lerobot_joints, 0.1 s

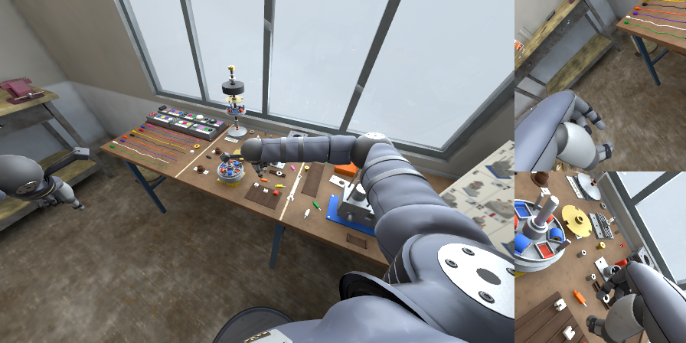R joints 77 43 -91 99 41 -90 84, 583 -256 882, -9 -18 -98, 89 -46 0, 15, tips 15 26 124, 15 68 126, 6 43 74, -10 40 66, -22 39 59. L joints 108 54 -116 101 60 -71 87, 601 331 973, 0 0 -100, -84 -54 0, 10, tips 15 -29 124, 16 -64 125, 6 -43 74, -10 -40 66, -21 -39 59. Torso joints 680. Base. Head -24 45. Camera 125 -33 1394, 65 -29 -71, -41 -91 0
{"right_j1.pos": 77.0, "right_j2.pos": 42.7, "right_j3.pos": -90.8, "right_j4.pos": 99.3, "right_j5.pos": 40.8, "right_j6.pos": -89.9, "right_j7.pos": 83.8, "right_grip.pos": 15, "right_thumb_x.pos": 15.1, "right_thumb_y.pos": 26.0, "right_thumb_z.pos": 124.0, "right_index_x.pos": 15.4, "right_index_y.pos": 67.9, "right_index_z.pos": 125.6, "right_middle_x.pos": 5.9, "right_middle_y.pos": 43.4, "right_middle_z.pos": 73.6, "right_ring_x.pos": -10.2, "right_ring_y.pos": 40.4, "right_ring_z.pos": 65.6, "right_little_x.pos": -21.7, "right_little_y.pos": 39.1, "right_little_z.pos": 59.3, "left_j1.pos": 107.8, "left_j2.pos": 53.9, "left_j3.pos": -116.0, "left_j4.pos": 100.6, "left_j5.pos": 60.3, "left_j6.pos": -71.3, "left_j7.pos": 86.7, "left_grip.pos": 10, "left_thumb_x.pos": 15.5, "left_thumb_y.pos": -29.2, "left_thumb_z.pos": 124.0, "left_index_x.pos": 15.5, "left_index_y.pos": -64.4, "left_index_z.pos": 125.3, "left_middle_x.pos": 6.1, "left_middle_y.pos": -43.1, "left_middle_z.pos": 74.0, "left_ring_x.pos": -9.6, "left_ring_y.pos": -40.3, "left_ring_z.pos": 65.5, "left_little_x.pos": -21.3, "left_little_y.pos": -39.3, "left_little_z.pos": 59.4, "t1.pos": 679.6, "forward.pos": 0.0, "left.pos": 0.0, "turn_left.pos": 0.0, "pan.pos": -24.0, "tilt.pos": 45.0}

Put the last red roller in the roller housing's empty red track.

{"right_j1.pos": 74.4, "right_j2.pos": 46.2, "right_j3.pos": -91.2, "right_j4.pos": 104.2, "right_j5.pos": 41.4, "right_j6.pos": -97.3, "right_j7.pos": 95.3, "right_grip.pos": 15, "right_thumb_x.pos": 14.9, "right_thumb_y.pos": 26.5, "right_thumb_z.pos": 124.0, "right_index_x.pos": 14.4, "right_index_y.pos": 67.5, "right_index_z.pos": 124.8, "right_middle_x.pos": 5.8, "right_middle_y.pos": 43.6, "right_middle_z.pos": 73.9, "right_ring_x.pos": -10.3, "right_ring_y.pos": 40.4, "right_ring_z.pos": 65.8, "right_little_x.pos": -21.0, "right_little_y.pos": 39.3, "right_little_z.pos": 59.0, "left_j1.pos": 107.9, "left_j2.pos": 53.8, "left_j3.pos": -116.0, "left_j4.pos": 100.6, "left_j5.pos": 60.4, "left_j6.pos": -71.4, "left_j7.pos": 86.6, "left_grip.pos": 10, "left_thumb_x.pos": 15.6, "left_thumb_y.pos": -28.9, "left_thumb_z.pos": 124.0, "left_index_x.pos": 15.1, "left_index_y.pos": -63.6, "left_index_z.pos": 125.2, "left_middle_x.pos": 5.7, "left_middle_y.pos": -43.3, "left_middle_z.pos": 73.6, "left_ring_x.pos": -9.6, "left_ring_y.pos": -40.3, "left_ring_z.pos": 65.6, "left_little_x.pos": -21.2, "left_little_y.pos": -39.3, "left_little_z.pos": 59.5, "t1.pos": 678.3, "forward.pos": 0.0, "left.pos": 0.0, "turn_left.pos": 0.0, "pan.pos": -24.0, "tilt.pos": 45.0}
